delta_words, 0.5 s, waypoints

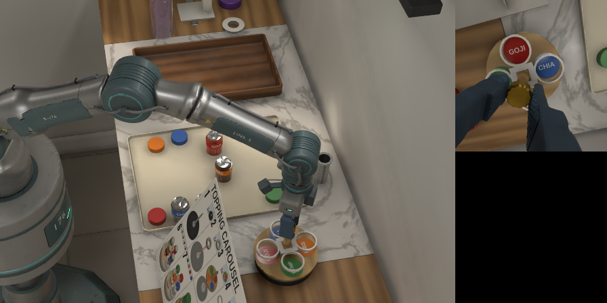R 186 1442 1015, 0 100 1, 33 -1 94, 29. Base. Camera 1589, 2 76 65, 100 -3 0

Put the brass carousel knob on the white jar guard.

R right 10 near 12 tipnear 1 cw 67 close 29 B500500500
